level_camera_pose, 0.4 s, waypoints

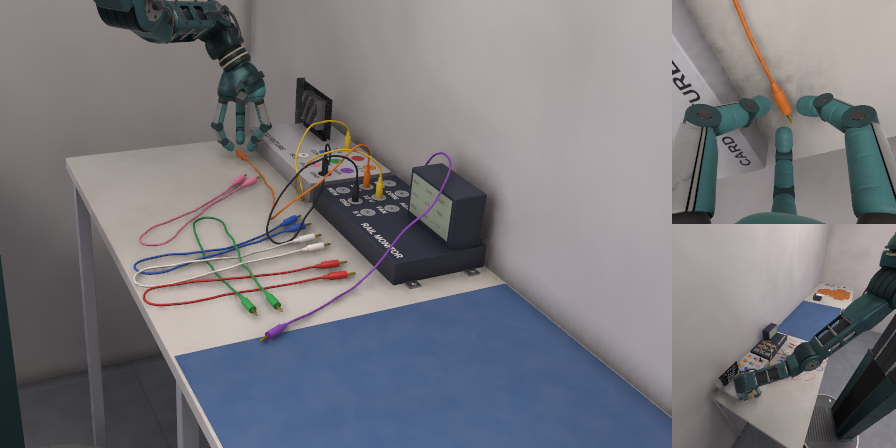R -151 645 1620, 0 100 0, -92 0 40, 29, tips 0 -24 152, 20 11 152, -20 11 152. Base. Camera 677, 3 45 89, 100 -6 0
R462661655500600500408500540029t500500500i500500500m500500500 B500500500

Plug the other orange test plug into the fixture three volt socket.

R463663655500600499408500540031i501501500
